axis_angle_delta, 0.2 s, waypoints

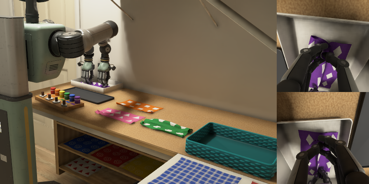R 616 -12 828, -4 1 -100, -100 7 4, 0, tips 0 -8 146, 23 -4 144, 0 8 149, -23 -5 143. L 652 159 804, -4 1 -100, 100 -8 -4, 0, tips 0 7 146, 23 4 144, 0 -9 148, -23 2 145. Base. Camera -1023 -1267 1373, 82 49 -28, 52 -85 3

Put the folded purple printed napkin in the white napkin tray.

right position: 0.1 0.0 0.2; thumb: 0.0 1.5 -0.8; index: 0.0 -0.1 -0.1; middle: 0.0 -1.3 -0.5; ring: 0.0 0.0 0.0
left position: -0.3 0.0 0.4; rotation: -0.43 -0.90 -0.01 0.7; thumb: 0.0 -1.5 -0.8; index: 0.0 0.0 0.0; middle: 0.0 1.4 -0.5; ring: 0.0 0.3 -0.2
base: 0.0 0.0 0.0
